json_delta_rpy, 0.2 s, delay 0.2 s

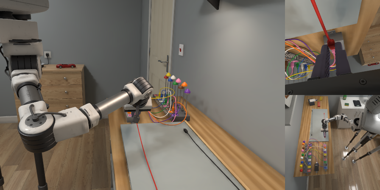R 640 160 89, -25 65 -72, -93 -36 0, 11. Base. Camera 837 -734 442, -18 95 -28, 98 19 3

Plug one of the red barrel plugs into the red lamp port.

{"arm": {"position": {"x": 3.6, "y": 56.7, "z": 17.4}, "rotation": {"roll": -8.5, "pitch": -4.0, "yaw": 9.7}, "grip": 0.00}}
